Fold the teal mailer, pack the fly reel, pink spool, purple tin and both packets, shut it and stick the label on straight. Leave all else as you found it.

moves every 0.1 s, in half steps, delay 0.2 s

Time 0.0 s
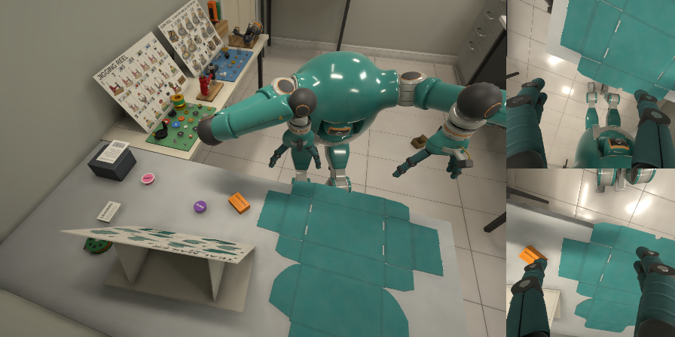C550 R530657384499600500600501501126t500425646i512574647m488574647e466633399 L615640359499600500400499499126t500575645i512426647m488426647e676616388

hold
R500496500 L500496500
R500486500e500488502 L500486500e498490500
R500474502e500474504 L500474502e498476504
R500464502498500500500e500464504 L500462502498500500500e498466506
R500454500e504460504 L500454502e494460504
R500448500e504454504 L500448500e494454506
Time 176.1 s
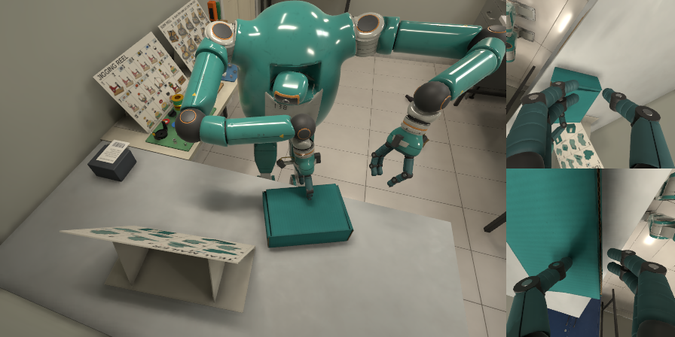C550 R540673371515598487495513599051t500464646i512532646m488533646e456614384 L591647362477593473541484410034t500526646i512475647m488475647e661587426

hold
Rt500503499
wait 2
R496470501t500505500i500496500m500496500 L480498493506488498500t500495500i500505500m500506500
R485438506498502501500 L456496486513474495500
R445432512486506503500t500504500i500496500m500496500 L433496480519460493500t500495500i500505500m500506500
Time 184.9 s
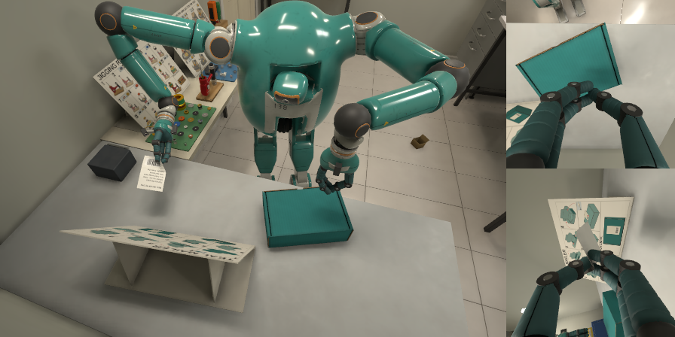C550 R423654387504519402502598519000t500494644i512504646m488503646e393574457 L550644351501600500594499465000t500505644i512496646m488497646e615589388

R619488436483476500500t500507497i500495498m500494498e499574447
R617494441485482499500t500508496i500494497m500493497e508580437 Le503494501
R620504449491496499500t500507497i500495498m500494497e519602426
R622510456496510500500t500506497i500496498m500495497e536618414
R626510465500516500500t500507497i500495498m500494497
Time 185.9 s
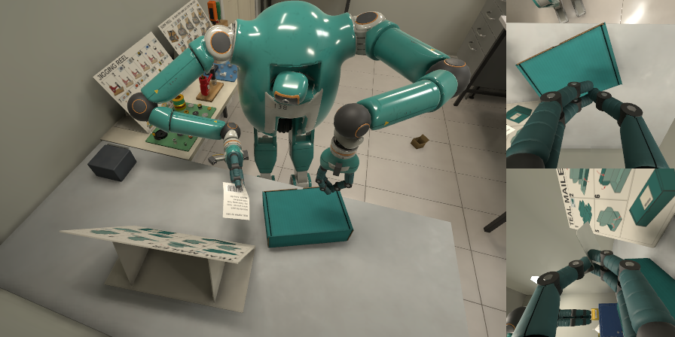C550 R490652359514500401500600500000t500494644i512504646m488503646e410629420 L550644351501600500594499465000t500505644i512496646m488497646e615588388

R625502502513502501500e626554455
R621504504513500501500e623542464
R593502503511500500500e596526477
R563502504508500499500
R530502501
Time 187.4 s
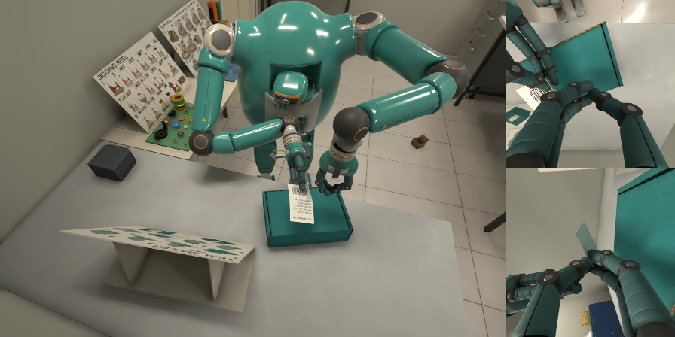C550 R533657360509520402498598519000t500494644i512504645m488503646e455651404 L550648351501600500594499465000t500505644i512496646m488497646e615590388

R500534511529498504500 L497544499
R499530509536500504500 L500536500
R500520506535500502500 L500524500
R501512502529500502500 L500514500
R500506500 L500506500
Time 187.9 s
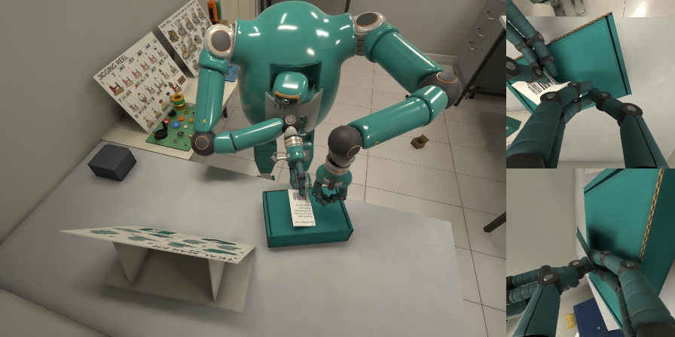C550 R534667364509543410495590543000t500494644i512504645m488503646e455653407 L550660351501600500594499465000t500505644i512496646m488497646e615597388

R500502500504500500500
hold
hold
hold
hold
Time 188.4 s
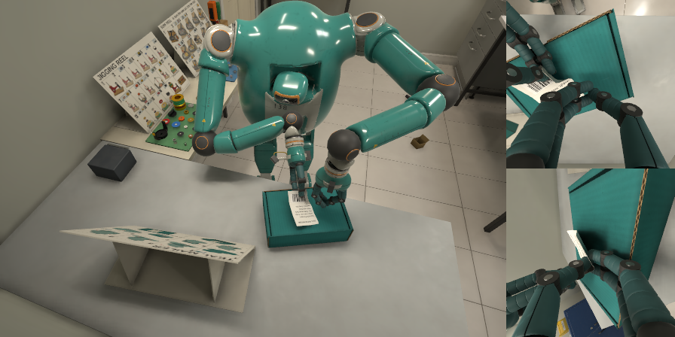C550 R534669364509554417494584554000t500494644i512504645m488503646e456653406 L550662351501600500594499465000t500505644i512496646m488497646e615598388

L500498500
hold
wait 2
R500496500502506493500
R500494500503512484500i500496499m500493497
R500494500502516476500
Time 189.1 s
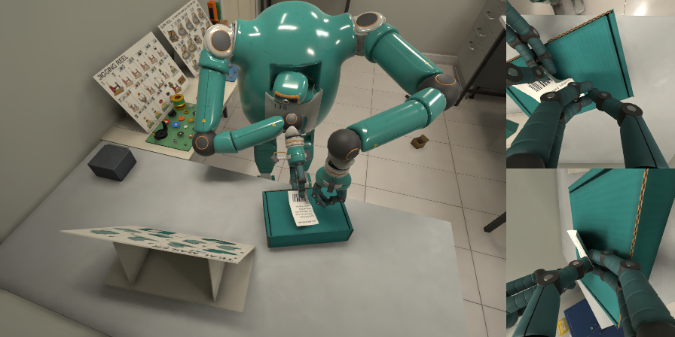C550 R534669364509554417494584554000t500494644i512504645m488503646e456653406 L550662351501600500594500465000t500505644i512496646m488497646e615598388

R500496500502518471500
R503500501502518471500
R503504501502516476500
R502504499501508487500
R499502498500502496500
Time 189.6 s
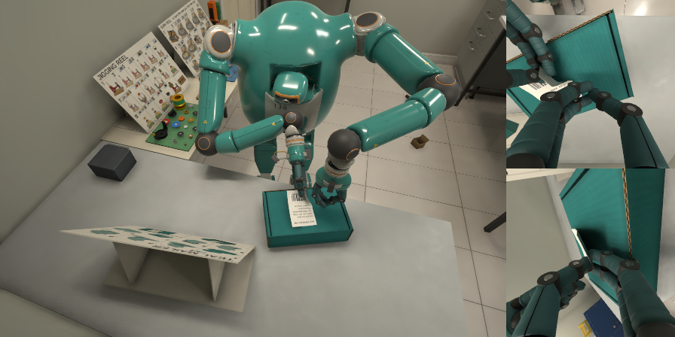C550 R535668364509555417520581555000t500494644i512504646m488503646e458657411 L550662351501600500594500465000t500505644i512496646m488497646e615598388

hold
hold
R498500501500502500500 L485504495
R494500500 L468510489
R494500500500502500500 L456516485
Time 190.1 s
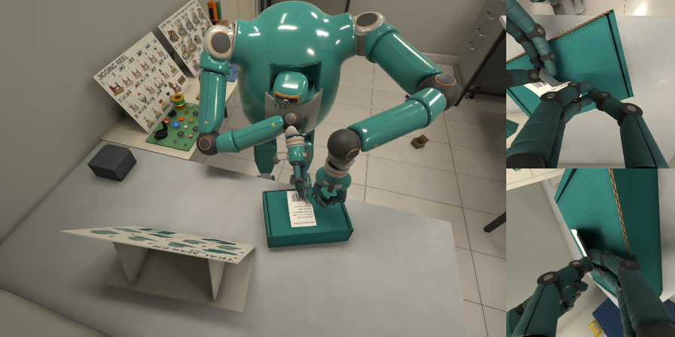C550 R535669364509555417527579555000t500494644i512504646m488503646e458659412 L550662351501600500594499465000t500505644i512496646m488497646e615598388

R496500500 L451518482e449506489
R498500501 L451520482e445506491
L453524483
L465530487
L479534491
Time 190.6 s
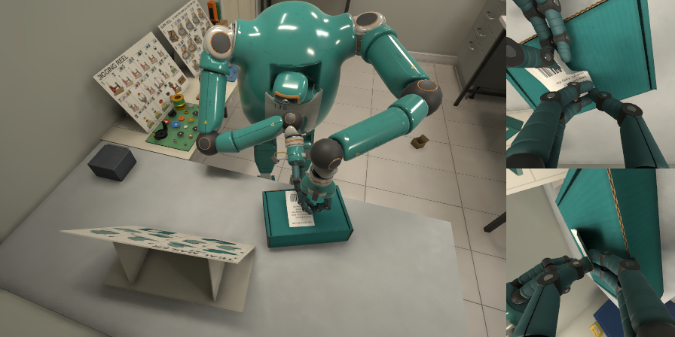C550 R534669364508554416528579554000t500494644i512504646m488503646e457659413 L539666347501600500594499465000t500505644i512496646m488497646e603600385

L489528493
L495518498
hold
Ri500494497m500495498 L500508500501502502500t500495498i500502499m500504499
Lt500488494i500508496m500509496
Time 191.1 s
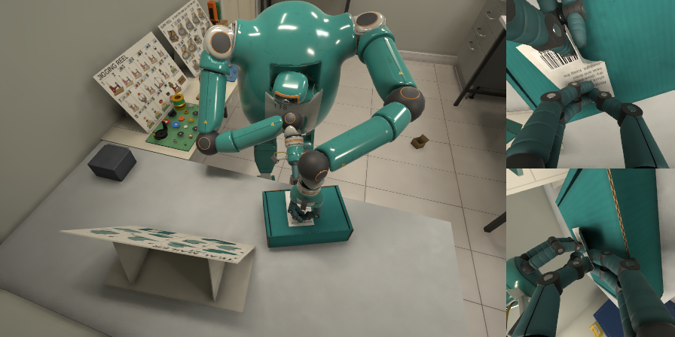C550 R534669364508554416528579554000t500494644i512504646m488503646e457659413 L533672345501600500594499465000t500505644i512496646m488497646e595604385

L500508500500500500500t500481489i500513493m500514492
Lt500482490m500514493
hold
Rt500505498i500496498m500496498
Rt500502499i500499499m500499499
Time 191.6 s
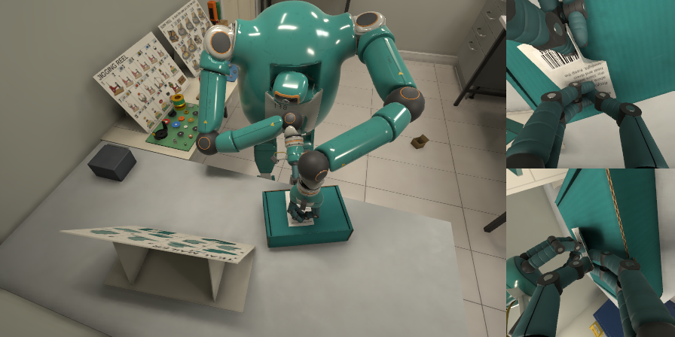C550 R534669364508555417528579554000t500494644i512504646m488503646e457659413 L533672345500600500594500465000t500502643i512498644m488499645e596604385

Rt500499500i500501500m500501500
Rt500498500i500502500m500502500
Rt500496500i500503500m500504500
Rt500495500i500504500m500505500
Rt500492501i500510500m500513500
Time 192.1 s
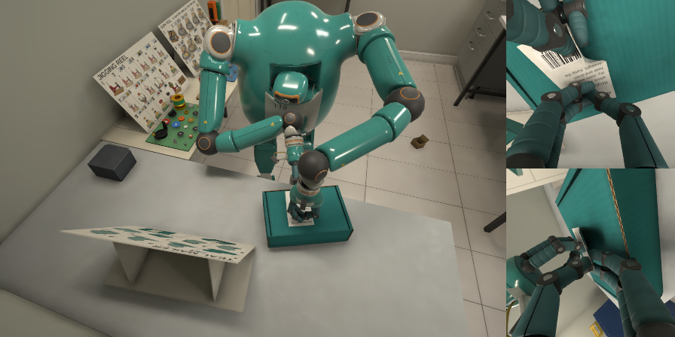C550 R534669364508554417528579554000t500493645i512506646m488504646e457659413 L533672345500600500594500465000t500502643i512498644m488499645e596604385

Ri500511500m500513500
Ri500510500m500512500
Rt500498500i500505500m500508500
Ri500501500
Rt500499500
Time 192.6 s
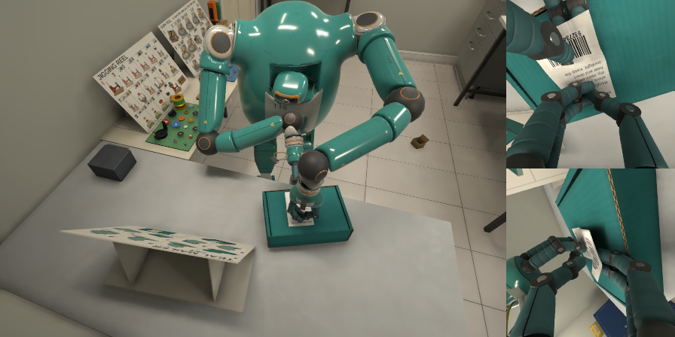C550 R534669364508554416528579554016t500484645i512517646m488518647e457659413 L533672345500600500594500465000t500502643i512498644m488499645e596604385

Ri500499500m500500499
Rm500498499
Rm500497499
Rm500496500
Ri500499500m500496500
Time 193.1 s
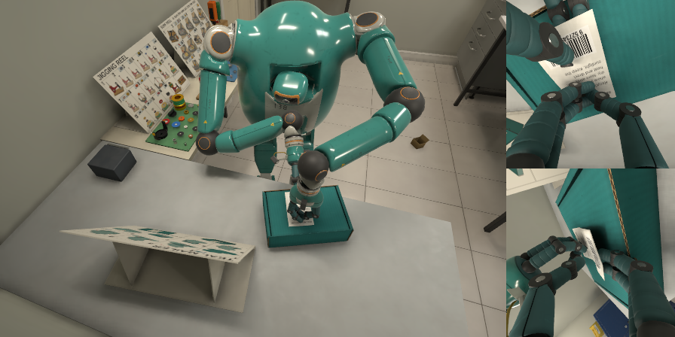C550 R534669364508554416528579554019t500483645i512517646m488521646e457659413 L533672345500600500594500465000t500502643i512498644m488499645e596604385

Rm500496500
R500500500501500502500
R500500504499496509500m500497500
R499498509497490516500
R499498515497484520500
